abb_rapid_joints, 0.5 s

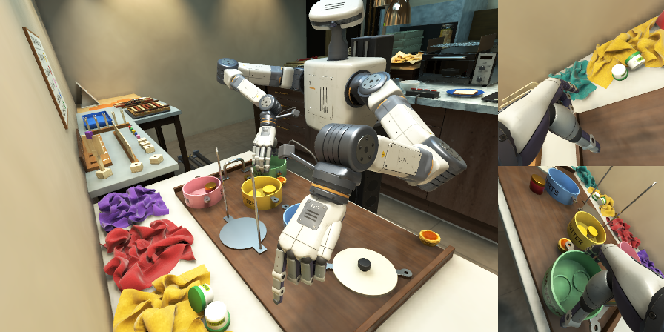R joints 104 23 -113 131 47 -52 79, 385 49 56, 3 5 -100, 66 75 5, 96, tips 16 -22 118, 21 115 120, 4 115 121, -13 111 119, -28 105 102. L joints 49 61 -18 74 51 -81 17, 599 590 127, -1 -3 -100, -92 -40 2, 72, tips 15 12 123, 16 -106 123, 6 -44 74, -10 -40 66, -22 -39 60. Torso joints 590. Base. Camera 768 867 488, -31 -85 -43, -92 38 -10
T_ROB_R: MoveAbsJ [104.4,23.0,-112.8,130.8,46.5,-51.9,79.1], vmax, fine, tool0;
T_ROB_R: g_MoveTo 96.0;
T_ROB_R: Set_thumb [15.6,-22.2,117.8];
T_ROB_R: Set_index [21.4,114.8,119.6];
T_ROB_R: Set_middle [4.4,114.6,121.0];
T_ROB_R: Set_ring [-12.5,110.9,119.2];
T_ROB_R: Set_little [-28.4,105.1,101.8];
T_ROB_L: MoveAbsJ [48.6,61.2,-17.5,74.5,50.8,-81.0,16.5], vmax, fine, tool0;
T_ROB_L: g_MoveTo 72.4;
T_ROB_L: Set_thumb [15.4,12.5,122.9];
T_ROB_L: Set_index [15.5,-106.2,123.2];
T_ROB_L: Set_middle [5.7,-43.6,74.3];
T_ROB_L: Set_ring [-10.0,-40.3,66.3];
T_ROB_L: Set_little [-21.8,-39.0,60.0];
Set_torso [590.1];
Set_base [0.0,0.0,0.0];

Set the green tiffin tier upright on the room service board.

T_ROB_R: MoveAbsJ [104.2,22.9,-112.9,130.7,46.6,-51.8,79.1], vmax, fine, tool0;
T_ROB_R: Set_thumb [12.0,-11.8,120.9];
T_ROB_R: Set_index [20.1,100.6,124.4];
T_ROB_R: Set_middle [5.8,106.7,122.4];
T_ROB_R: Set_ring [-11.0,104.2,121.1];
T_ROB_R: Set_little [-28.3,105.1,101.2];
T_ROB_L: MoveAbsJ [57.0,54.4,-19.7,73.8,45.0,-86.1,14.9], vmax, fine, tool0;
T_ROB_L: Set_thumb [16.0,12.4,123.5];
T_ROB_L: Set_index [15.5,-106.0,123.3];
T_ROB_L: Set_middle [5.8,-44.0,75.2];
T_ROB_L: Set_ring [-10.3,-40.4,66.3];
T_ROB_L: Set_little [-21.5,-39.0,60.2];
Set_base [0.0,-0.1,0.0];
